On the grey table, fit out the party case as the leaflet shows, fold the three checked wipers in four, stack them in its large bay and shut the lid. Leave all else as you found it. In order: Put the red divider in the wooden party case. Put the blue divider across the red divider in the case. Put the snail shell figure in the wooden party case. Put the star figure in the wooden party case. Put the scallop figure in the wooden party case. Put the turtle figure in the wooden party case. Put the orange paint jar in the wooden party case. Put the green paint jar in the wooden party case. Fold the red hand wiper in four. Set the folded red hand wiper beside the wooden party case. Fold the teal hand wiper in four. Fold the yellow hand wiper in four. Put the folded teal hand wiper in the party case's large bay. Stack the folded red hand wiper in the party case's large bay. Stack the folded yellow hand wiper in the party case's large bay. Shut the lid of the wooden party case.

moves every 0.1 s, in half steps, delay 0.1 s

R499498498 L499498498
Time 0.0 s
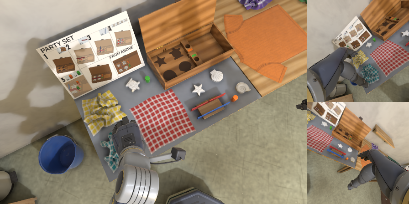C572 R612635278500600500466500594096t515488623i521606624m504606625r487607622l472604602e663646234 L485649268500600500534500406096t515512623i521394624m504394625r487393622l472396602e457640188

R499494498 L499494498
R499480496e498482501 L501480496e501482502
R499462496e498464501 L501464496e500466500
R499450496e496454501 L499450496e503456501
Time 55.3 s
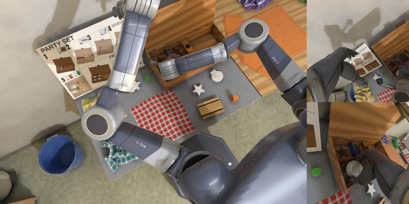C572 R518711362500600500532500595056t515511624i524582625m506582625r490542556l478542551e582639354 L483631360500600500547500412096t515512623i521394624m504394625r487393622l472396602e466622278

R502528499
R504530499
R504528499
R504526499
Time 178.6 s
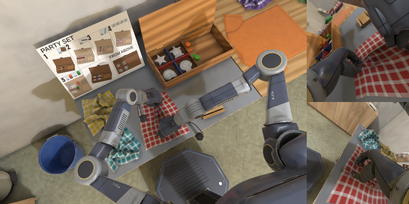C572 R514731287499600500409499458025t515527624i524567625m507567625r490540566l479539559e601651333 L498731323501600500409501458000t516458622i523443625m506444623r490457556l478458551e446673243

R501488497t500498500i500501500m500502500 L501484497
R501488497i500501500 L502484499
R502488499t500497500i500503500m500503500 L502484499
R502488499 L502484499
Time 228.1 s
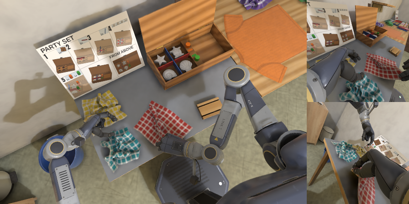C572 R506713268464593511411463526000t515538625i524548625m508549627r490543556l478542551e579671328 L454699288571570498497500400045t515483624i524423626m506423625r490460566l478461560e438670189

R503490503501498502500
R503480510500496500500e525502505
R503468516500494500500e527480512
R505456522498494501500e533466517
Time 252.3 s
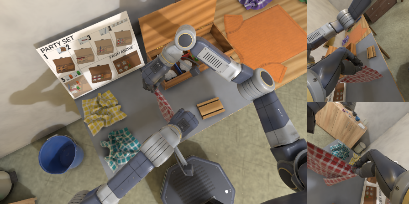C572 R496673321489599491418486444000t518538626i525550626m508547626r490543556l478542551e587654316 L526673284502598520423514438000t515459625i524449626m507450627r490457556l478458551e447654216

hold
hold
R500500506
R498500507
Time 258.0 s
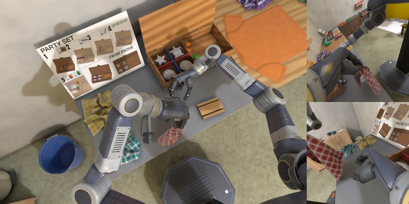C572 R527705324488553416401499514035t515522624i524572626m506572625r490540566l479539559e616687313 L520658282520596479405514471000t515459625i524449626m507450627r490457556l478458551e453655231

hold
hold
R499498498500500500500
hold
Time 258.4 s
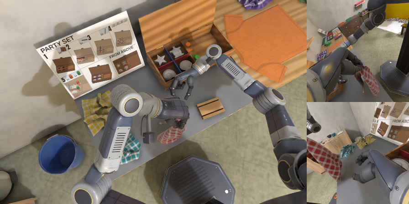C572 R528705325487550414401500516035t515522624i524572625m506572625r490540566l479539559e616687312 L520658282520596479405514471000t515459625i524449626m507450627r490457556l478458551e453655231

hold
hold
hold
hold
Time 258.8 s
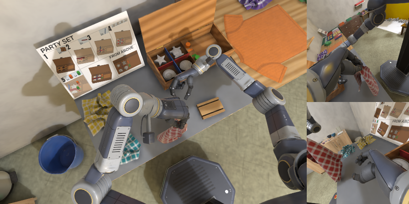C572 R528705325487550414401500516035t515522624i524572625m506572625r490540566l479539559e616687312 L520658282520596479405514471000t515459625i524449626m507450627r490457556l478458551e453655231

hold
R501500497
hold
hold
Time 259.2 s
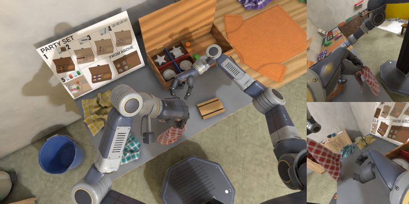C572 R528705325487550414401500516035t515522624i524572625m506572625r490540566l479539559e616687312 L520658282520596479405514471000t515459625i524449626m507450627r490457556l478458551e453655231

R501498497
hold
hold
hold
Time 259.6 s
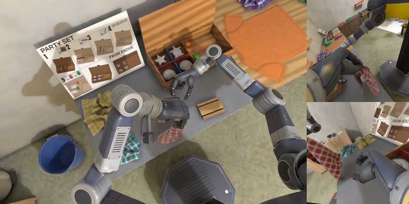C572 R528705325487550414401500516035t515522624i524572625m506572625r490540566l479539559e616687312 L520658282520596479405514471000t515459625i524449626m507450627r490457556l478458551e453655231

hold
hold
hold
hold
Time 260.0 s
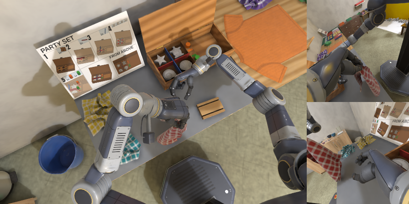C572 R528705325487550414401500516035t515522624i524572625m506572625r490540566l479539559e616687312 L520658282520596479405514471000t515459625i524449626m507450627r490457556l478458551e453655231

hold
hold
hold
hold
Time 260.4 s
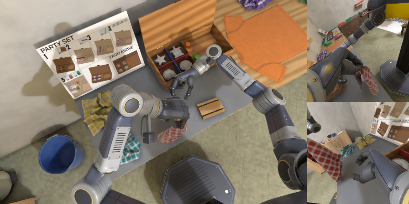C572 R528705325487550414401500516035t515522624i524572625m506572625r490540566l479539559e616687312 L520658282520596479405514471000t515459625i524449626m507450627r490457556l478458551e453655231

hold
hold
hold
hold
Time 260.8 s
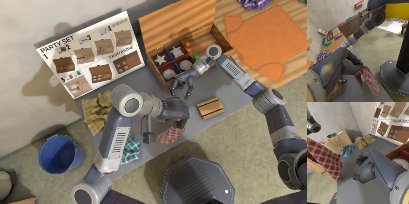C572 R528705325487550414401500516035t515522624i524572625m506572625r490540566l479539559e616687312 L520658282520596479405514471000t515459625i524449626m507450627r490457556l478458551e453655231

hold
hold
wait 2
R501498496503496501500 L503500497500504500500
R498496492504492501500 L506500498500508500500
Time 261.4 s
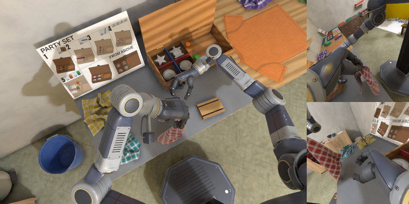C572 R528705325487550414401500515035t515522624i524572625m506572625r490540566l479539559e616687312 L520658282520596479405514472000t515459625i524449626m507450627r490457556l478458551e453655231

R495494491506488500500 L508500498500512500500
R494492489507486502500e478478511 L510500497500516500500
R496492487507484502500 L511500496500518500500
R496492487509482501500 L514502498500518500500
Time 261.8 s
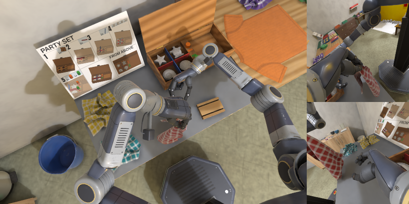C572 R527704323494554416400499506035t515522624i524572625m506572625r490540566l479539559e613685314 L521658282518596477403514481000t515459625i524449626m507450627r490457556l478458551e455655234

R494492487509482501500 L514502498501518502500
R494492489507482502500t500499500i500501500m500501500 L511502496501518502500
R496492487507482502500 L511500496500516500500
R496492487509484501500 L512500498500516500500
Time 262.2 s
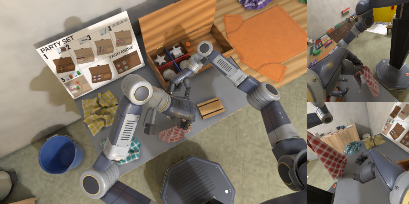C572 R526703321505558419400497492036t515521624i524572625m506572625r490540566l479539559e608681315 L524659282514596475401513495000t515459625i524450626m507449627r490457556l478458551e458654239

R494492487509484501500 L512500498500518500500
R494492487509482501500 L511500496500518500500e517496520
R496492487509482501500 L511500496500518500500e516494518
R496492487507482502500 L513500496500518500500e516492518
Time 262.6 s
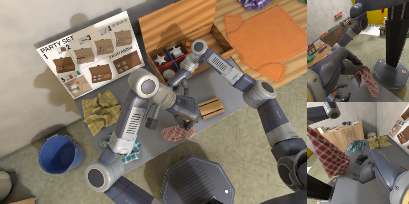C572 R525702319514564424402497479037t515521624i524573625m506573625r490540566l479539559e602678316 L526659281511596473401514507000t515459625i524450626m507449627r490457556l478458551e462654244

R496492487507484502500 L512500498500516500500
R496492487509484501500 L511502496500516500500
R495494485508482499500 L511504496500518500500
R494492487509482501500 L511500496500518500500
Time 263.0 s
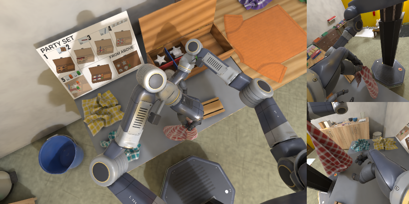C572 R525701317523568431406498467037t515521624i524573625m506573625r490540566l479539559e597674316 L528660281508596472403514520000t514459625i524450626m507450627r490457556l478458551e465653247

R496492487507484502500 L512500498500518500500
R496492487507484502500 L512500498500516500500e518488515
R496492487507484502500 L511500496500514500500e511480509
R498494488506486500500 L509500495500512500500e508478506
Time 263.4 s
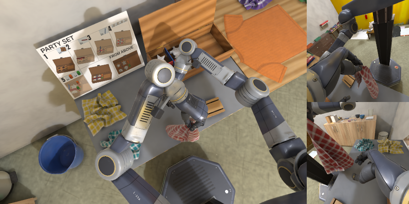C572 R524700315531572438411499455037t515521624i524573625m506573625r490540566l479539559e592671315 L531660281504596471406514532000t514459625i524450626m507450627r490457556l478458551e469652251

R499496490504490501500 L507500496500510500500e508484506
R499496492504494501500 L506500498500508500500e508486506
L504500499e502490499
Le499496498
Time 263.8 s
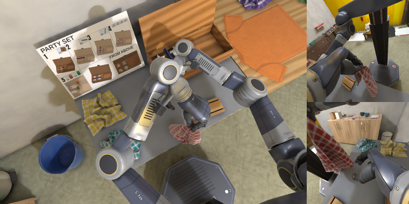C572 R523699314534574443414500449037t515521624i524573625m506573625r490540566l479539559e589669315 L532660281502595470409514539000t514459625i524450626m507450627r490457556l478458551e471648252

hold
hold
hold
hold
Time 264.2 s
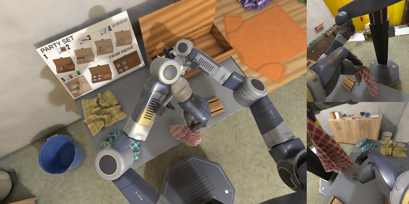C572 R523699314534574443414500449037t515521624i524573625m506573625r490540566l479539559e589669315 L532660281502596470409514539000t514459625i524450626m507450627r490457556l478458551e470647252

hold
hold
hold
hold
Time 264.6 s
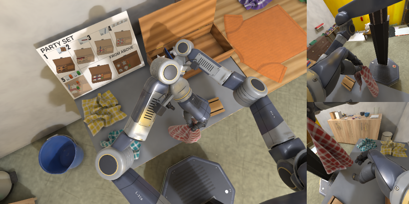C572 R523699314534574443414500449037t515521624i524573625m506573625r490540566l479539559e589669315 L532660281502596470409514539000t514459625i524450626m507450627r490457556l478458551e470647252

hold
hold
hold
hold
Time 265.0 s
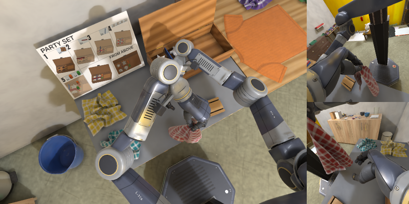C572 R523699314534574442414500449037t515521624i524573625m506573625r490540566l479539559e589669315 L532660281502596470409514539000t514459625i524450626m507450627r490457556l478458551e470647252

hold
hold
hold
hold
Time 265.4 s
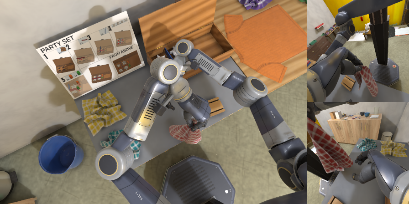C572 R523699314534574442414500449037t515521624i524573625m506573625r490540566l479539559e589669315 L532660281502596470409514539000t514459625i524450626m507450627r490457556l478458551e470647252

hold
hold
hold
hold
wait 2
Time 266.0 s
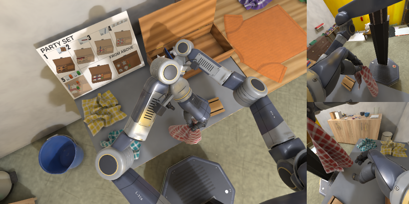C572 R523699314534574442414500449037t515521624i524573625m506573625r490540566l479539559e589669315 L532660281502596470409514539000t514459625i524450626m507450627r490457556l478458551e470647252

hold
hold
hold
hold
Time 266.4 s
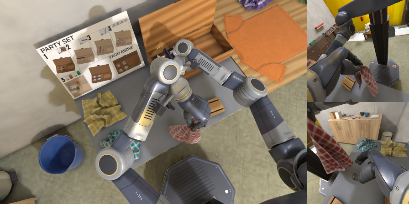C572 R523699314534574442414500449037t515521624i524573625m506573625r490540566l479539559e589669315 L532660281502596470409514539000t514459625i524450626m507450627r490457556l478458551e470647252

hold
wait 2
R504500492500498500500
R508500487501496497500i500499500m500499500
R514502479503496495500
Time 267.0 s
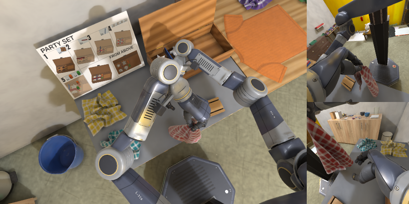C572 R523699313535574443414500449037t515521624i524573625m506573625r490540566l479539559e589670315 L532660281502595470409514539000t514459625i524450626m507450627r490457556l478458551e470647252

R517504476503496495500t500501500e522502503
R519504473503496497500e523504505
R519504473503496495500i500499500
R519504473503498495500m500499500
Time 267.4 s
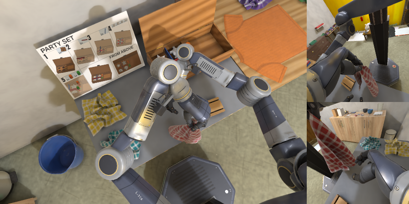C572 R527700309539574445416504446035t515522624i524572625m506572625r490540566l479539559e594671316 L532660281502595470409514539000t514459625i524450626m507450627r490457556l478458551e470647252

R519504473503498497500t500501500
R519504473
R519506473i500499500
R515504474t500501500m500499500
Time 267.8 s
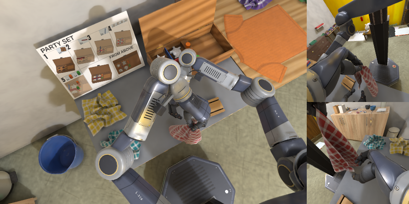C572 R531701304542574448417507445034t515522624i524571625m506571625r490540566l479539559e599674317 L532660281502595470409514539000t514459625i524450626m507450627r490457556l478458551e470647252

R512502479
R510502484
R509502489
R504500492
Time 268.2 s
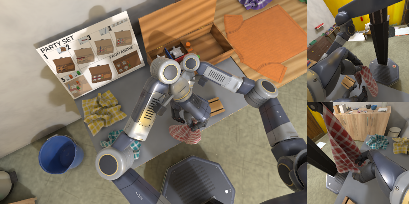C572 R534702299542574447417507445032t515523624i524570625m506570625r490540566l479539559e603677316 L532660281502595470409514539000t514459625i524450626m507450627r490457556l478458551e470647252

R501500496
hold
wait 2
Rt500503500i500498500m500498500
Rt500504499r500500499
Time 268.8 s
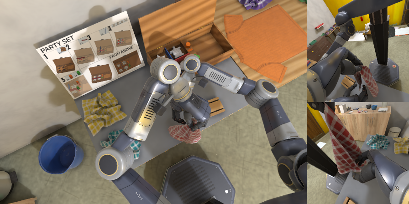C572 R534703299542574447417507445032t515523624i524570625m506570625r490540566l479539559e604677316 L532660281502595470409514539000t514459625i524450626m507450627r490457556l478458551e470647252

Rt500502500i500498500r500500499
Rt500504499i500497499m500498499
Rt500501500i500497500m500497500r500500501
Rt500502500i500499500m500499500r500500501
Rt501506499i500497499m500497499r500500498l500500498
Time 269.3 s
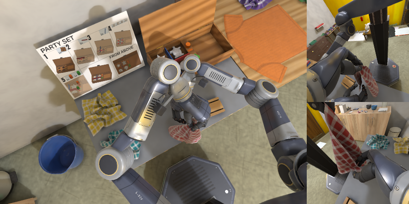C572 R534703299542574447417507445023t515528624i524566625m506566625r490540566l479539559e604677316 L532660281502595470409514539000t514459625i524450626m507450627r490457556l478458551e470647252

Rt500500501i500499500m500499500r500500499l501500500
Rt500504499i500497499m500497499r500500499l500500499
Rt499498501i500502501m500501501r500500501l500500501
Rt500504499i500499500m500499500
Rt500500501i500499501m500499501r500500501
Rt500503500i500499500m500499500
Rt501507498i499497499m500496499r500501498l501501498
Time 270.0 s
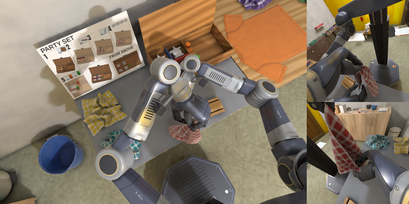C572 R534702299542574447417507445017t515532624i524564625m506564625r490540566l478539559e604677316 L532660281502595470409514539000t514459625i524450626m507450627r490457556l478458551e470647252

Rt500502500i500499500m500499500r500501500l501500500
Rt500504499i500497500m500497500r500500499l500500499
Rt499496501i501502501m500501501r500500501l500500501
Rt500503499i500498499m500498499
Rt500499501i500497500m500497500r500500501l500500501
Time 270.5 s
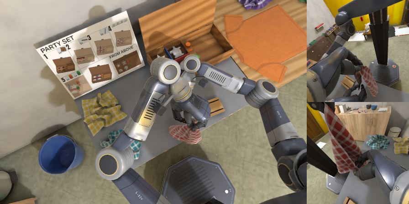C572 R534702299542574447417507445012t515535624i524562625m506562625r490541565l479539559e604677316 L532660281502595470409514539000t514459625i524450626m507450627r490457556l478458551e470647252

Ri500499500m500499500
Rt500504499i500498499m500498499r500500499l500500499
Rt499500500i500501500m501500500r500499500l501500500
Rt500505499i500498500m500498500r500500499l500500499
Rt501508497i499496499m500496499r500500497l500500497
Rt500499501i500499501m500499501r500500501l500500501
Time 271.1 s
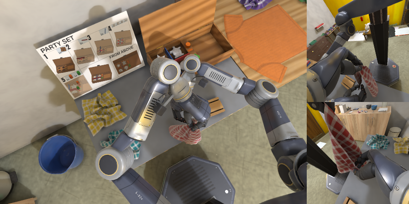C572 R534703299542574447417507445007t515537624i524560625m507559625r490540565l479539559e604677316 L532660281502595470409514539000t514459625i524450626m507450627r490457556l478458551e470647252

Rt500499500i500501500m500500501r500500501l500500501
Rt500502500i500499500m500499500r500501500l501500500
Rt500497501i500499500m500501500r500500501l500500501
Rt500499501i500498500m500496500
Rt499500502i500497501
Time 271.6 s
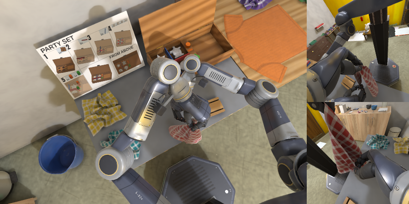C572 R534702299542574447417507445001t516541623i523557625m506557625r490541565l479539558e604677316 L532660281502595470409514539000t514459625i524450626m507450627r490457556l478458551e470647252

Ri500496500m500495500
Rt500504500i500496500m500495500
Rt500507500i500495500m500495500
Ri500495500m500494500
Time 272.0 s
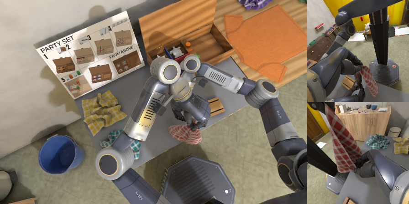C572 R534702299542574447417507445000t515540625i523554625m507553626r490540566l478539560e604677316 L532660281502595470409514539000t514459625i524450626m507449627r490457556l478458551e470647252

Rt500508499i500494499
Rt501510497i499494498m499493497
Rt501517495i498492497m499491495r500500498l501500498
Rt502522492i497490496m498488494r500500497
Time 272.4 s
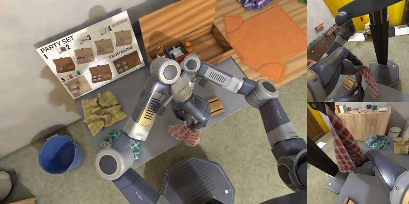C572 R534702299542574447417507445000t515540626i525551626m507551628r490540566l478539560e604677316 L532660281502595470409514539000t514459625i524450626m507449627r490457556l478458551e470647252

Rl501500497
Rr500500497
Rr500500497l501500497
Rt502521493r500500497
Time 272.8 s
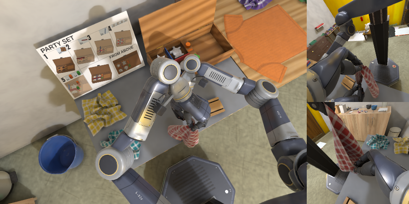C572 R534702299542574447417507445000t514541626i525550625m505550627r490540562l479539556e604677316 L532660281502595470409514539000t514459625i524450626m507449627r490457556l478458551e470647252

Rr500500497l500500498
Rr500500497l500500498
Rl500500498
Rr499501498l500501498
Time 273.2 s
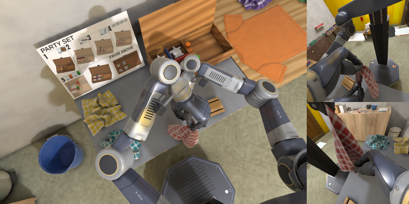C572 R534702299542574447417507445000t514541626i525549625m505550627r491540559l479539554e604677316 L532660281502595470409514539000t514459625i524450626m507449627r490457556l478458551e470647252

hold
hold
Rr500501499l500501499
hold
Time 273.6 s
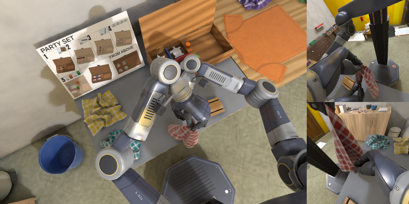C572 R534702299542574447417507445000t514541626i525549625m505550627r490541557l479540552e604677316 L532660281502595470409514539000t514459625i524450626m507449627r490457556l478458551e470647252

Rr500501499l500501499
Rr500502499
hold
hold
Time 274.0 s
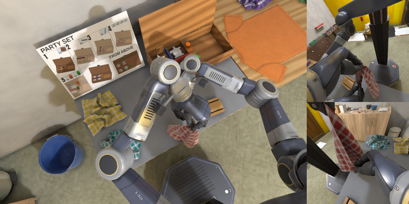C572 R534702299542574447417507445000t514541626i525549625m505550627r490542556l478542551e604677316 L532660281502595470409514539000t514459625i524450626m507449627r490457556l478458551e470647252

R495498504501500502500 L501500497503496501500
R488496510504500505500 L501502497504490501500
R480492517509498508500 L499506496507484502500
R474490523509498510500e478476503 L499508496507480502500
